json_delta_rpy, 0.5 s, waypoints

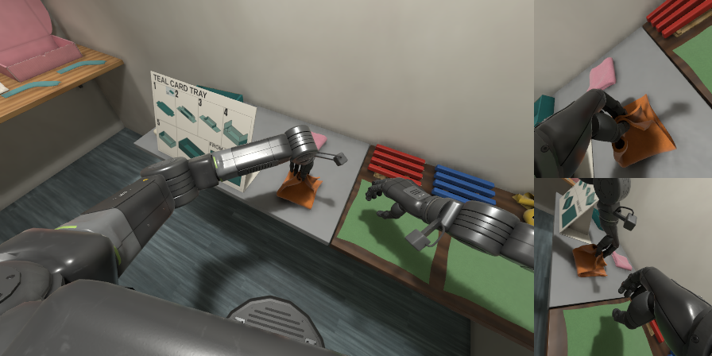R 421 -191 943, 22 16 -96, 78 56 28, 31, tips 15 24 124, 21 70 125, 4 70 125, -12 70 121, -27 72 109. L 525 8 872, -15 2 -99, -98 13 15, 0, tips 15 -42 123, 21 -56 126, 4 -55 125, -13 -49 122, -27 -50 110. Base. Head 14 52. Camera 68 16 1441, 59 15 -79, 24 -97 0

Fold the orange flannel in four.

{"right": {"position": {"x": -0.1, "y": -0.1, "z": -0.1}, "thumb": {"thumb_x": 0.1, "thumb_y": -0.2, "thumb_z": 0.0}, "index": {"index_x": -0.1, "index_y": 0.0, "index_z": -0.2}, "middle": {"middle_x": 0.0, "middle_y": 0.1, "middle_z": 0.0}, "ring": {"ring_x": 0.0, "ring_y": -0.4, "ring_z": -0.1}, "little": {"little_x": 0.1, "little_y": -0.6, "little_z": 0.0}}, "left": {"position": {"x": 20.0, "y": -4.3, "z": -23.0}, "rotation": {"roll": 0.6, "pitch": 2.8, "yaw": 0.5}, "thumb": {"thumb_x": 4.3, "thumb_y": -30.0, "thumb_z": -16.5}, "index": {"index_x": -1.7, "index_y": 20.9, "index_z": -9.1}, "middle": {"middle_x": 0.5, "middle_y": 9.6, "middle_z": -3.9}, "ring": {"ring_x": 0.0, "ring_y": -0.3, "ring_z": -0.8}, "little": {"little_x": -0.1, "little_y": -0.8, "little_z": 0.0}}}
